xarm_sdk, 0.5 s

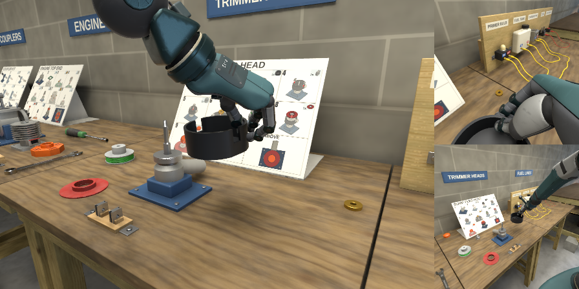R 657 -26 162, 40 47 -79, 66 -75 -11, 0, tips 15 40 125, 22 51 126, 4 55 125. Base. Camera 394 -363 263, 50 82 -29, 85 -53 -2
arm.set_servo_cartesian([657.0, -26.3, 161.6, -172.2, -37.3, 36.7])
arm.set_gripper_position(0)
arm.move_thumb(14.7, 40.1, 124.6)
arm.move_index(22.3, 51.0, 125.8)
arm.move_middle(4.4, 54.9, 125.5)
base.move(0.0, 0.0, 0.0)

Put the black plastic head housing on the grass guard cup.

arm.set_servo_cartesian([639.6, 88.8, 209.7, -169.3, -33.8, 46.6])
arm.move_thumb(19.7, 57.1, 118.6)
arm.move_index(20.3, 40.3, 121.5)
arm.move_middle(4.7, 49.8, 123.3)
